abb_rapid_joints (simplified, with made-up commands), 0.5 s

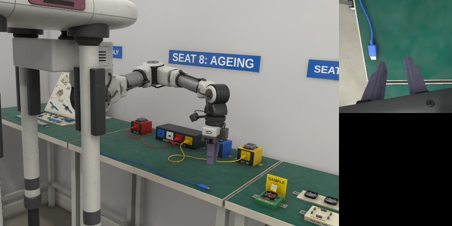R joints -14 99 91 123 -98 -84 -31, 510 -299 87, 0 -1 -100, 98 22 -1, 29. Torso joints 604. Base. Camera -433 -840 466, 77 60 -21, 62 -78 5
MoveAbsJ [-14.2,99.4,90.8,123.4,-97.6,-83.7,-31.3], v10, fine, tool0;
g_MoveTo 28.6;
Set_torso [603.6];
Set_base [0.0,0.0,0.0];

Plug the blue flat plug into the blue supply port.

MoveAbsJ [-11.5,97.6,92.2,129.1,-94.5,-83.1,-27.3], v100, fine, tool0;
Set_base [-0.1,0.0,0.0];
